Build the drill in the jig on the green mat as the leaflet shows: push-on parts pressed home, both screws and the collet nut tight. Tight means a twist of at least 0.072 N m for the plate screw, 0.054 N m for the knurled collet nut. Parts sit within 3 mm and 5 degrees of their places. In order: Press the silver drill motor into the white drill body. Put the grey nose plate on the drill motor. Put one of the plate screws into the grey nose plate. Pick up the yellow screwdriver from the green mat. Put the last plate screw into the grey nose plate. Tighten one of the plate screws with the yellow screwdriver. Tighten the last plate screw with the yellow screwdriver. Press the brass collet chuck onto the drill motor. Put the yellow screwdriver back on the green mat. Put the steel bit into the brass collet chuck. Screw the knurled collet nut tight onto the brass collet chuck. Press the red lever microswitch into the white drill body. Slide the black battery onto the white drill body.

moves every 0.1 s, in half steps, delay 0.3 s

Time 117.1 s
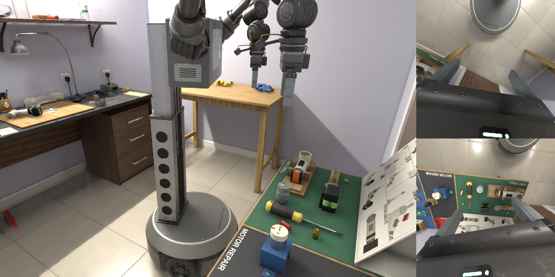C523 R553545426500600500520500598110e494455421 L551557540500600500519500598110e568449588

hold
B500500498
B500500493
B500500486
B500500478
R496500499 B500500470
B500500463
B500500457
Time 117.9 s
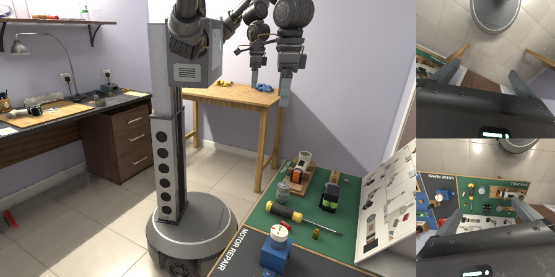C523 R551544425500600500522500598110e491455420 L551557539500600500521500598110e569449586

R498500499 B500500451
B500500445
L498500499 B500500441
B500500436
B500500430
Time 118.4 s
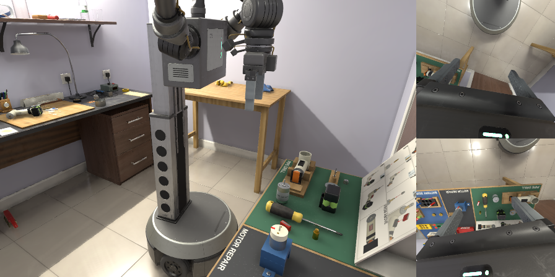C523 R530545415500600500535500594110e470455420 L547557528500600500535500594110e571449573

B500500427
B500500424
R498498501 B500500420
B500500418
B500500415
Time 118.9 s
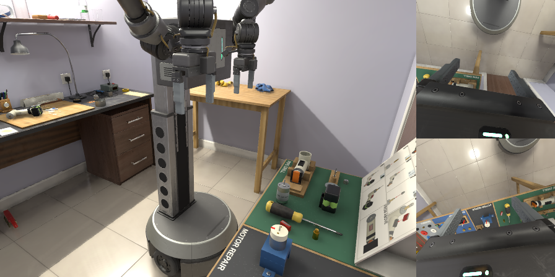C523 R487545406500600500559500580110e435455425 L534557510500600500559500581110e570449549

B500500415
B500500415
B500500415
B500500416
B500500416
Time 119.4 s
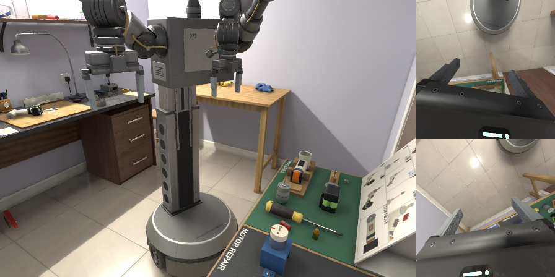C523 R438545410500600500581500558110e394455445 L514557495500600500581500559110e561449521

B500500419
B500500422
B500500425
B500500428
B500500434
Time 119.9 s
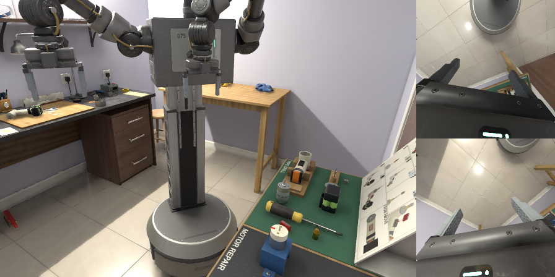C523 R396545427500600500594500533110e361455476 L494557487500600500594500534110e544449497

B500500438
R502500499 B500500443
R502500499 B500500448
B500500455
B500500462
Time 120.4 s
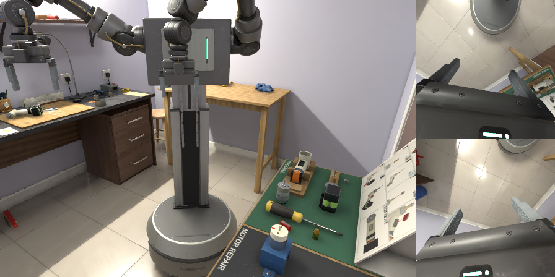C523 R361545454500600500600500506110e343455508 L472557485500600500600500506110e524449482

B500500469
R502498499 B500500475
B500500482
R503500497 L502500499 B500500489
B501500497
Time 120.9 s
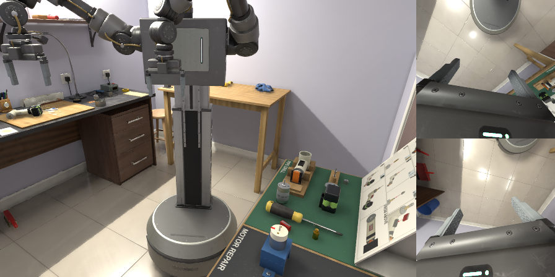C523 R347545471500600500600500492110e335455530 L461557486500600500600500492110e510449475

B507500500
B518500501
L501500496 B530500500
B540500500
B548500501
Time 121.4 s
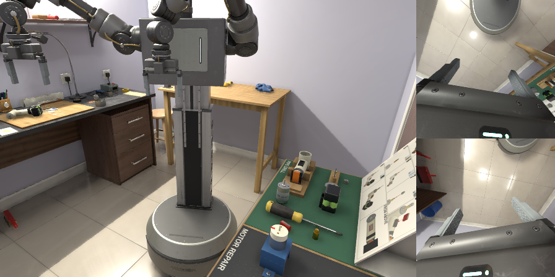C523 R344544475500600500599500488110e334455533 L458557486500600500599500489110e507449473

B556500501
B561500500
B566500500
B569500500
B567500500
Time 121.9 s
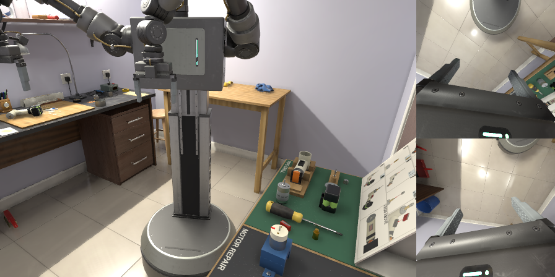C523 R341545449500600500599500488110e332455511 L455557460500600500599500489110e505449451

B565500500
B561500500
B555500500
B547500500
B538500500
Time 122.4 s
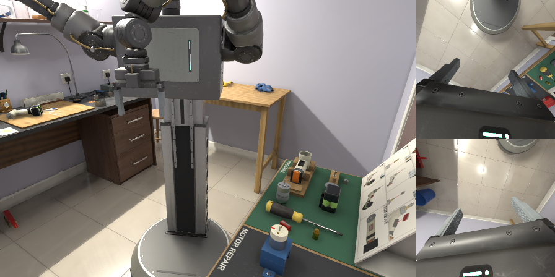C523 R337545413500600500599500488110e328455476 L451557425500600500599500489110e501449415

B527500500
B517500501
hold
B501500507
B499500517
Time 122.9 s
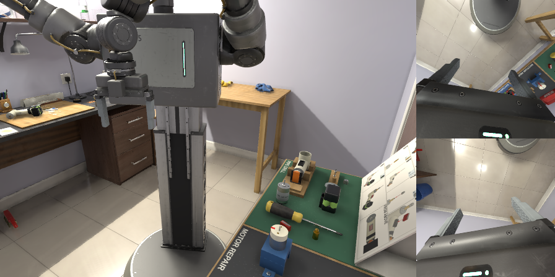C523 R335545392500600500599500488110e325455453 L449557403500600501599500489110e498449392

B499500529
R504500495 B500500538
R504500493 B500500547
B500500555
L504500501 B500500563
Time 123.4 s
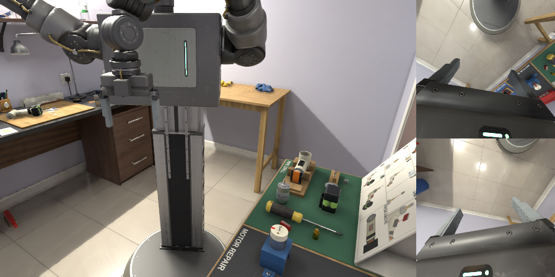C523 R340545385500600500600500494110e326455445 L453557403500600500600500495110e502449392

B500500569
R504498501 B500500575
B500500578
R502500499 B500500580
B500500580
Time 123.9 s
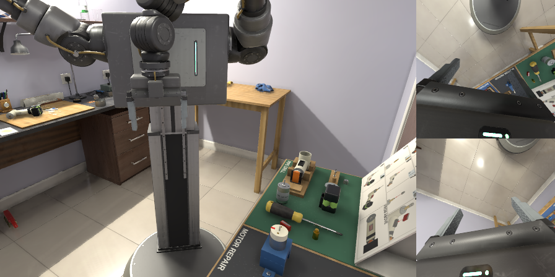C523 R366545358500600500599500517110e338455415 L471557402500600500598500517110e520449402

B500500580
B500500578
B500500574
B500500568
B500500562
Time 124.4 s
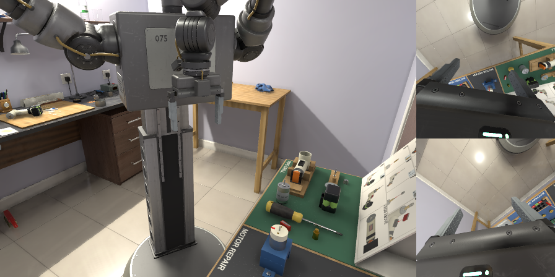C523 R407545334500600500589500545110e363455380 L495557407500600500589500546110e541449421

B500500555
B500500546
R498498501 B500500538
L498500499 B500500527
R498500501 B500500516
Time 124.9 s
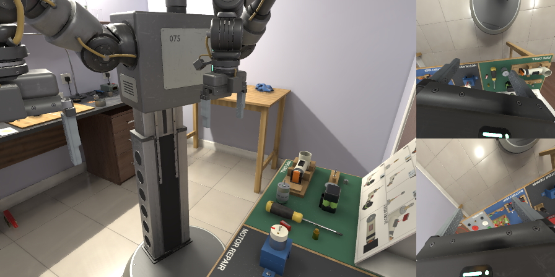C523 R440545325500600500577500564110e390455358 L510557415500600500577500564110e553449441

R494500500
hold
hold
hold
R502500501
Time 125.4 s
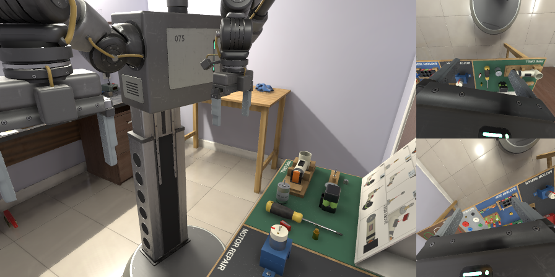C523 R453544323500600500571500570110e401455352 L516557419500600500571500571110e557449449

hold
hold
L498498499
hold
L500500500
hold
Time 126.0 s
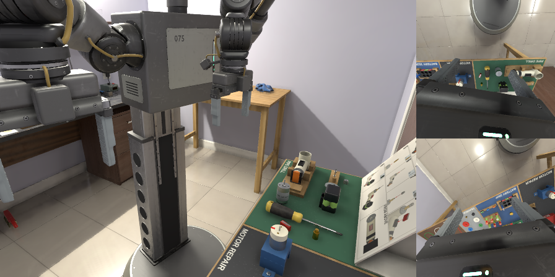C523 R453544323500600500571500570110e401455352 L516557419500600500571500570110e556449449

L500500500
R498500499
R492502500501500496500
R484504497502498492500
R476506497503498489500e456520508
R470512495505496485500e445528510
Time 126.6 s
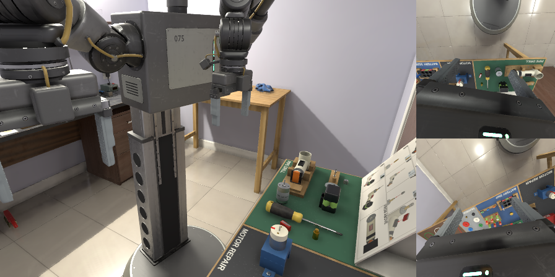C523 R453545323500600500571500570110e401455352 L515557419500600500571500570110e556449449

R470518497506494481500e434540509
R471526500505492476500e426554509
R476534503506490473500e422568510
R485544508507486469500e424582508
R500550515509480465500e432596504
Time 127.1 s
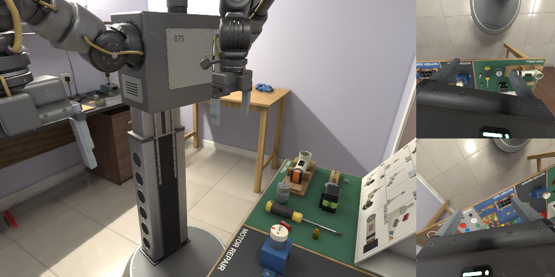C523 R446547322513599504568488572110e389461354 L515557419500600500571500570110e556449449

R519556520508476461500
R540560527506472458500
R561560533505466457500e475622486
R582554540501462456500e494626479
R603548546499458454500e512630474
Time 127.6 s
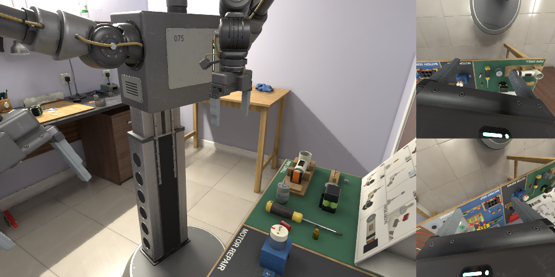C523 R446560325540590515549465580110e371483355 L515557419500600500571500570110e556449449

R617536550497456455500e537618467
R625526557495454455500e556606461
R631512563491452455500e569590460
R628502568487454459500e577574461
R620492568486456462500e586558459
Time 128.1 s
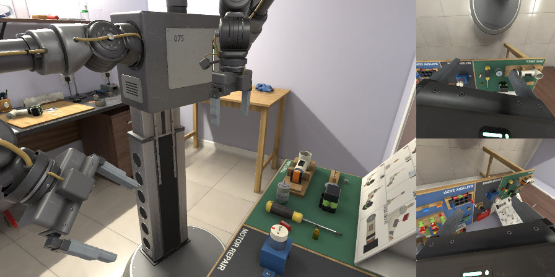C523 R469572336563570534502454589110e372514350 L515557418500600500571500570110e556449449

R609484567485456466500e589542462
R595482564486460469500e586530465
R583480558485464473500e578516471
R569482554488470478500e570510477
R555482546489474482500e560506483
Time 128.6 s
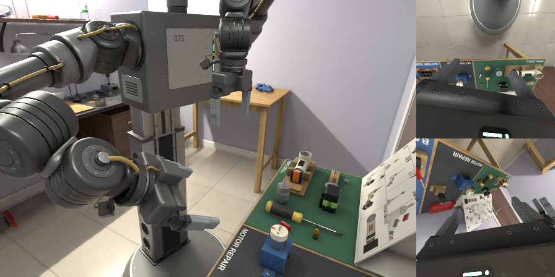C523 R499571353566552554453472584110e392532339 L515557419500600500571500570110e556449449

R540488535491480487500e546502487
R525492522494488492500e530502492
R511496512497494495500e514498496
R503498505
L499500502
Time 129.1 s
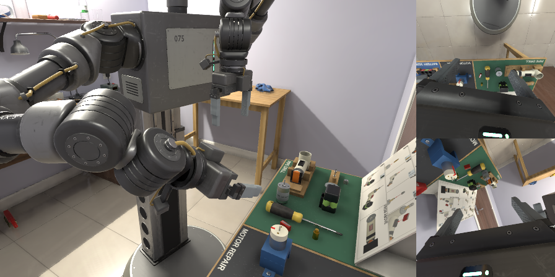C523 R513567364560548564433488573110e409534334 L515557419500600500571500570110e556449449

hold
hold
R504506501482490497460
R508510502464478495460
R510514503448466493460
R508516502440458492460
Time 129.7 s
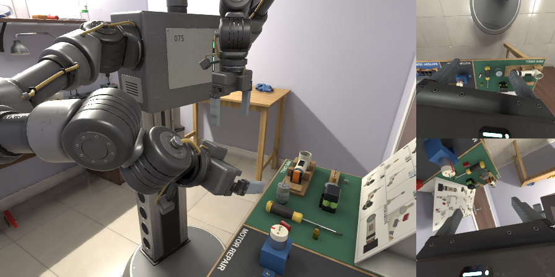C523 R515567365560547565430490571110e410534333 L515557419500600500571500570110e556449449

R502518501430446491473
R498518499425434494500e585436482
R495516496424426496500e587402482
R492512493427422501500e585374490
R486508490434420505500e583370502
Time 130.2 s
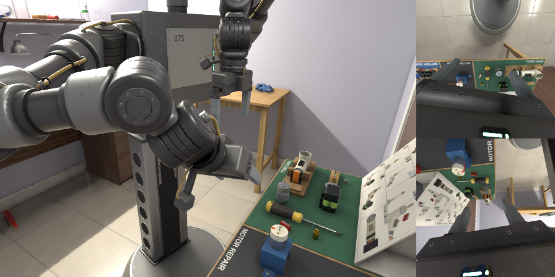C523 R516570366545570555413522544069e423527330 L515557419500600500571500570110e556449449

R481504488438418511500e587368516
R477502487448424513500e584382527
R477498485454432513500e570404530
R481496486466444515500e560424531
R483496488473456513500e550442530
